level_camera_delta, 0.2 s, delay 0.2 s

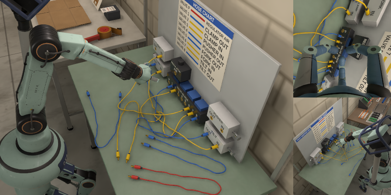R 20 912 1090, 44 68 59, 75 -64 19, 22, tips 0 -19 132, 17 9 133, -17 9 132. Base. Camera 1105, 0 70 72, 100 0 0

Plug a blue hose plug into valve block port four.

R505523435485459501501t500501500i500500500m500500500 B500500500
